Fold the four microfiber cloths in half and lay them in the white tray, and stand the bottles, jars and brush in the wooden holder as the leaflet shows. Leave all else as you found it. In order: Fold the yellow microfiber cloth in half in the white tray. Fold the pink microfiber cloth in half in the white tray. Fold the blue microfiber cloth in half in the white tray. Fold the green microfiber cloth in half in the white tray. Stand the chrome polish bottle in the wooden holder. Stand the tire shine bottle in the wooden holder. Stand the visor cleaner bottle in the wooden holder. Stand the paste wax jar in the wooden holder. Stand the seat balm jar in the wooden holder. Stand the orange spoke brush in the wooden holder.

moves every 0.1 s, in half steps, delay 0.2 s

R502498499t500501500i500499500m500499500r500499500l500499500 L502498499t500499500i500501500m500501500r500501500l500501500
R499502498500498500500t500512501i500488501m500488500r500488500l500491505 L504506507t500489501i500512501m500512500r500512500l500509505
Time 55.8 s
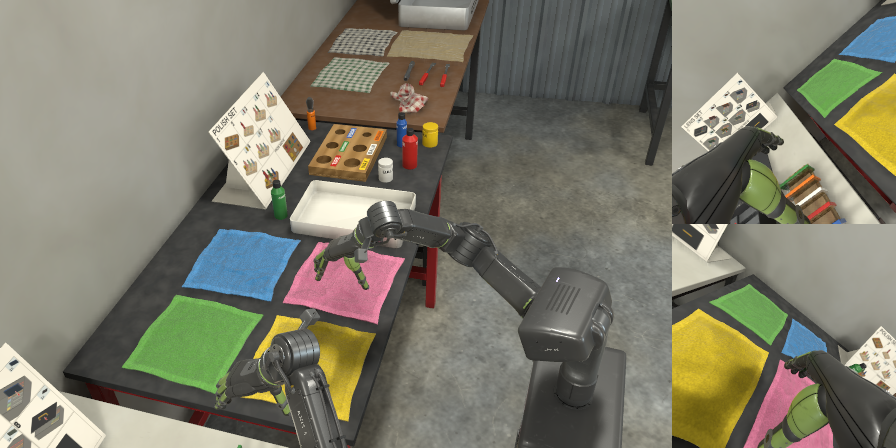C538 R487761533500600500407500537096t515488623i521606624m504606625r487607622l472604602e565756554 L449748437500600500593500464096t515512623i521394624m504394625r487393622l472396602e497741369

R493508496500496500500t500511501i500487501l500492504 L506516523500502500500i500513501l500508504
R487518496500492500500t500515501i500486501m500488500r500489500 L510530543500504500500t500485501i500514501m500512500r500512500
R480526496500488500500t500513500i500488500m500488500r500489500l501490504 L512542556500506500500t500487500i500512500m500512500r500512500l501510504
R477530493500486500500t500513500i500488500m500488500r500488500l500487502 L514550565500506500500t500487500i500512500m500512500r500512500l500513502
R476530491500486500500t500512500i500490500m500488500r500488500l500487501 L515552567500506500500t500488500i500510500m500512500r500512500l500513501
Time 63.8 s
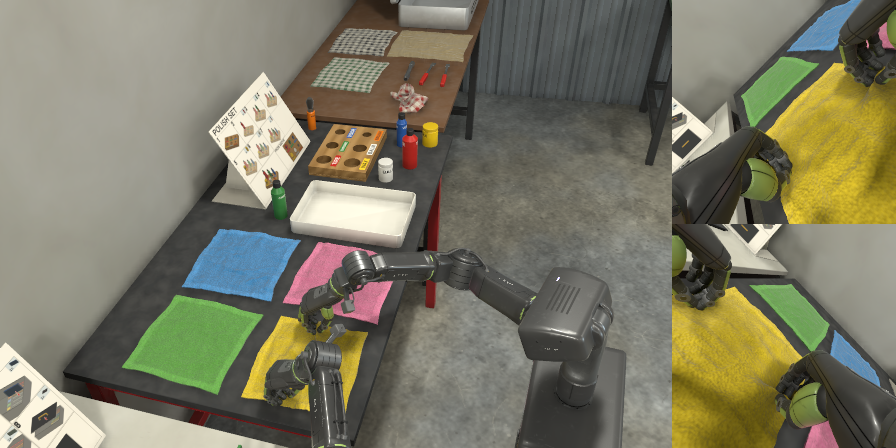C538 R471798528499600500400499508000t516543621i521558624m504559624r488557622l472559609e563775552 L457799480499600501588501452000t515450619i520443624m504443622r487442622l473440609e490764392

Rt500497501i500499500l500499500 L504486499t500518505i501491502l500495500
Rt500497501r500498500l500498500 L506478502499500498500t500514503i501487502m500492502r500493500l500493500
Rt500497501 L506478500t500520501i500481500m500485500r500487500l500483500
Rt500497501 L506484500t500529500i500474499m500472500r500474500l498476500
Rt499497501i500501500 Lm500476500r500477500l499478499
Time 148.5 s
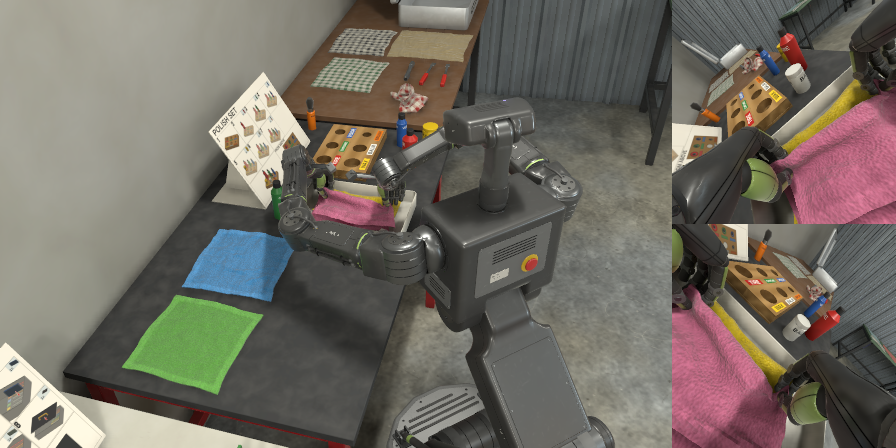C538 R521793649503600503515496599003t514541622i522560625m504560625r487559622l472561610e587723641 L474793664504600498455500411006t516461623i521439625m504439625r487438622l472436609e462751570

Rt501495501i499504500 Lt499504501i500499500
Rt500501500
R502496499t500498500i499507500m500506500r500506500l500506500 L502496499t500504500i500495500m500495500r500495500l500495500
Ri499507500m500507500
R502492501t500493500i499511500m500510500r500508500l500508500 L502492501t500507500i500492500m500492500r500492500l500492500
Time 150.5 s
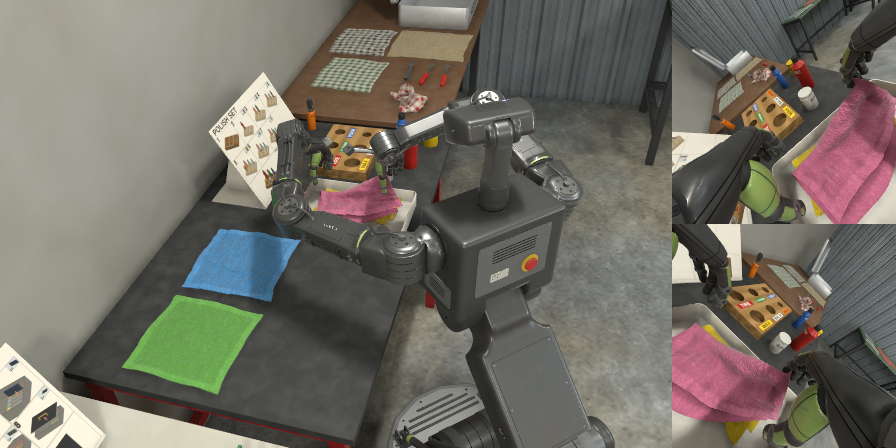C538 R519768644502600503515496599075t515504625i521596625m504592625r487591622l472592608e587710637 L472769659504600498455500411071t515496625i521410625m504410626r487409622l473409608e459740567

Ri500497500m500499500 Ll500500501
Ll500501501
Ll500501500
Ll500499500
Ll500499500
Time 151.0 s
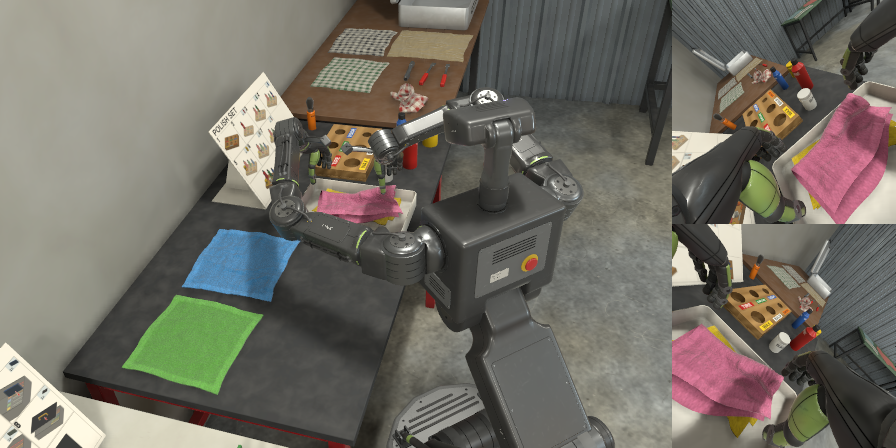C538 R519767643503600503515496599072t515503624i521590625m504591625r487591622l472592608e587709637 L472767658504600498455500411072t515497625i521410625m504410626r487409622l473409608e458740566

hold
hold
R504504507502500501500t500503500i500498500m500499500r500497500l500497501
R505510518t501513500i500493500m500496500
R507518527504500499500t500505500i500497500m500498500
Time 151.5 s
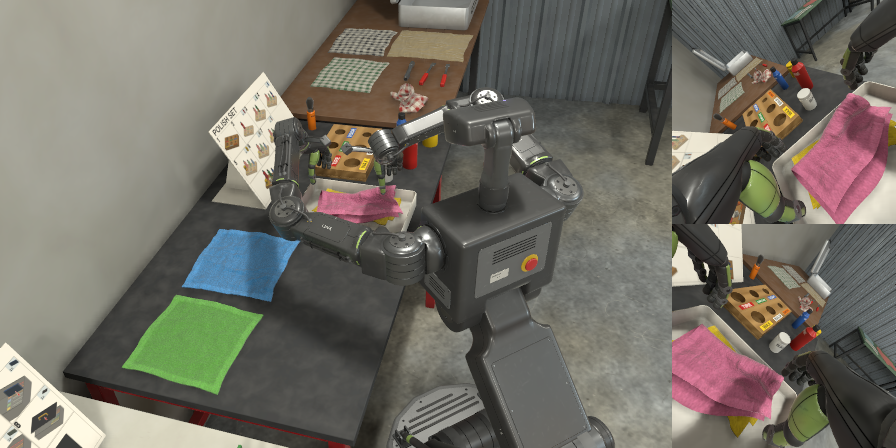C538 R519767644502600504515496599071t515504624i521590625m504590625r487590622l472592608e587709637 L472767658504600498455500411072t515497625i521410625m504410626r487409622l473409608e458740566

R508524536508502500500t501516499i500491500m500494500
R507528538508502500500t500495500i500502500m500499500
R507528538508500500500
R507526538508500502500m500502500
R507526533506500502500
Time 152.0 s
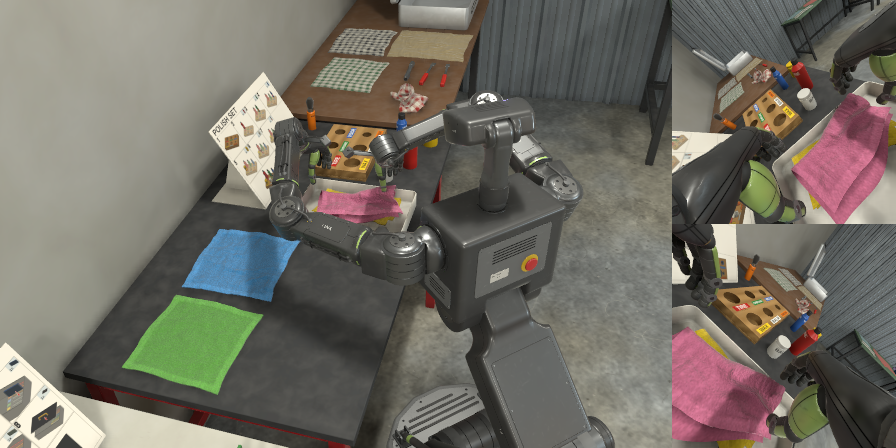C538 R520774653503599510515490598060t515511625i521585625m504586625r487588622l472589609e588713639 L472767658504600498455500411072t515497625i521410625m504410626r487409622l473409608e458740566

R505524525506502502500
R504522516
R502522507502500501500
R503522503
R502522501
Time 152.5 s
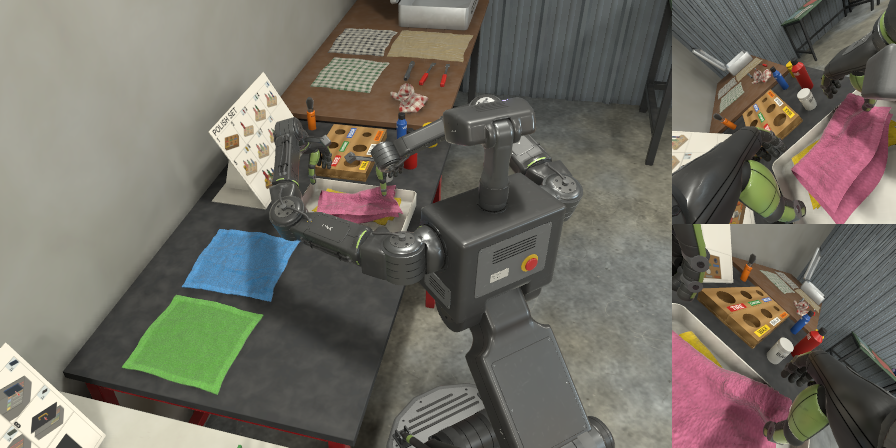C538 R520781660502599513516486598065t515507625i521587625m504587625r487588622l472589609e589717640 L472767658504600498455500411072t515497625i521410625m504410626r487409622l473409608e458740566

R502520501
R502518501
R502512501
hold
hold
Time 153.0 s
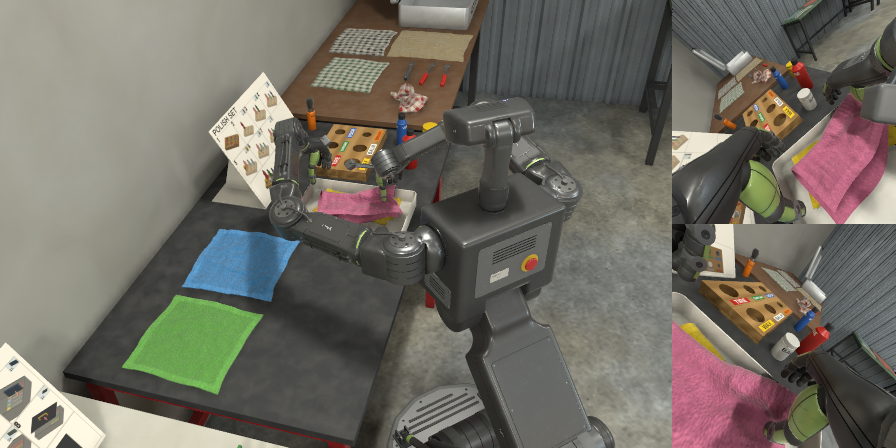C538 R520787660502599514516486598065t515507625i521587625m504587625r487588622l472589609e588720641 L472767658504600498455500411072t515497625i521410625m504410626r487409622l473409608e458740566

hold
R503500497t500503500i500498500m500499500r500497500l500498500
Rt500511500i500494500m500497500r500495500l500496500
R503500497t500503500i500498500m500499500l500496500
R501500496t500512499i500493500m500495500r500495500l500496500
R502500494t500500499i500497500m500495500l500497500
Rt500502500i500495500r500495500l500496500
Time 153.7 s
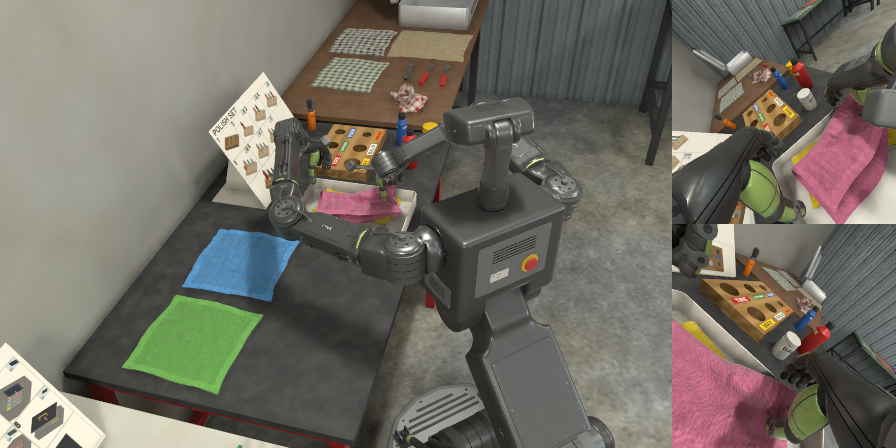C538 R520788660502599514516486598056t515513625i521583625m504586625r487584622l472585609e587720640 L472767658504600498455500411072t515497625i521410625m504410626r487409622l473409608e458740566

R502498494i500501500m500495500r500497500
R502498494t500505500i500497500m500499500r500496500l500496500
R500500492t500507499i500496500
R500500492t500507499i500495500
R501500490t500505500i500494500m500498500r500498500l500498500
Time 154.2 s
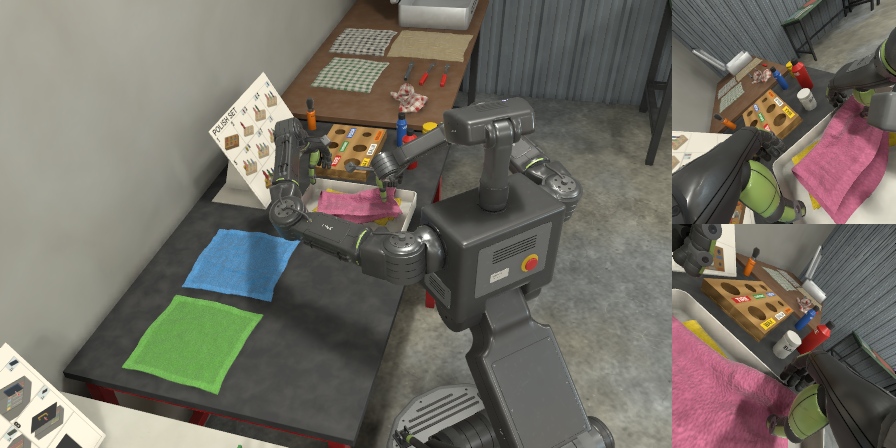C538 R520788659502599514516486598048t515518624i521582625m504580625r487578622l472580609e587720640 L472767658504600498455500411072t515497625i521410625m504410626r487409622l473409608e458740566

R501502490t500503500m500498500
R501506490
R500508487
R500512485
R500514485r500498500
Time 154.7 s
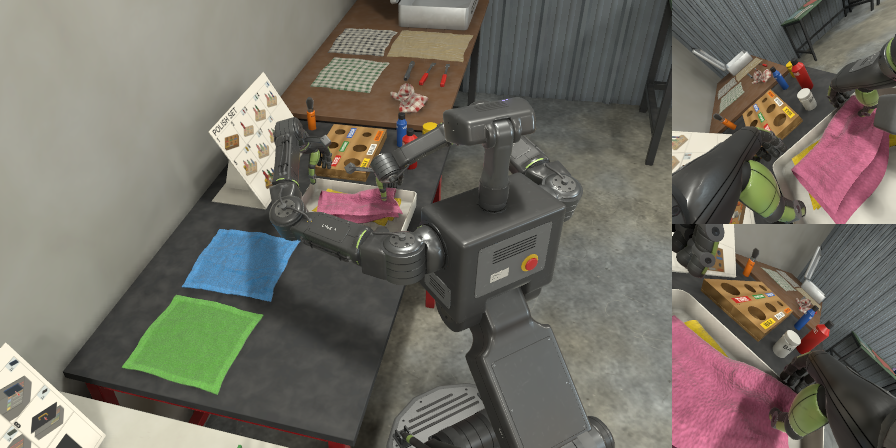C538 R520788658502599515516485598043t515524624i521583626m504582625r487576622l472577609e586720640 L472767658504600498455500411072t515497625i521410625m504410626r487409622l473409608e458740566

R498516485r500498499
R498520485496498499500r500498499
R499520483r500498499
R499520483r500499500
R499520483r500499500
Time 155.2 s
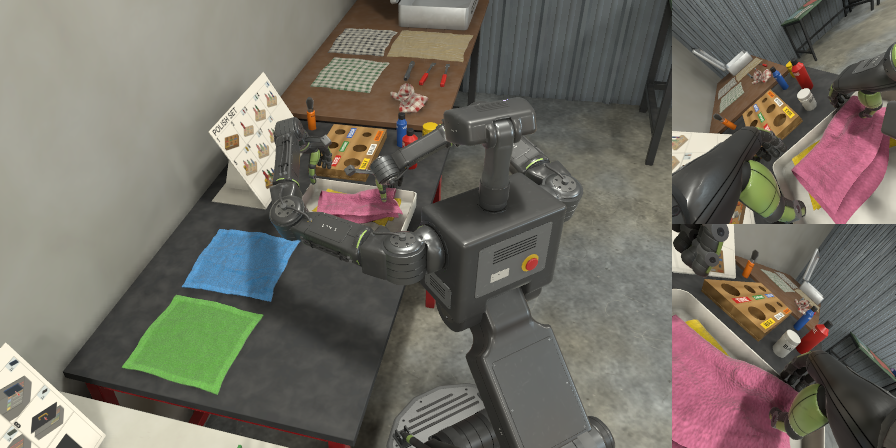C538 R520788657502599517516483597046t515524624i521586626m504584626r487578621l472577609e585721640 L472767658504600498455500411072t515497625i521410625m504410626r487409622l473409608e458740566

R499520483
Rr500499500
hold
R501520484
Rr501499500
